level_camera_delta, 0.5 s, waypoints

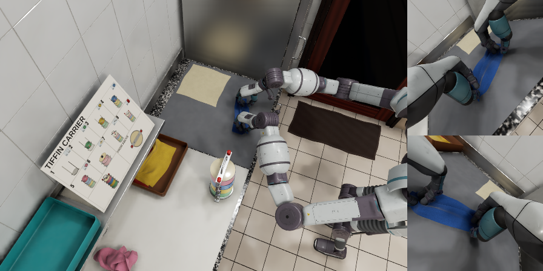R 243 1498 1102, -1 100 0, -98 0 20, 14, tips 21 40 153, 30 75 154, 6 75 154. L 225 1499 936, -1 100 1, 75 1 -66, 3, tips 22 -48 151, 30 -71 153, 6 -73 153. Base. Camera 1519, 0 86 51, 100 0 0

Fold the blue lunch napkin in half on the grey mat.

R515502493500500499501t500500500i500500501m500499501 L511501494500501499500t500502501i499501500m500500501 B500500500
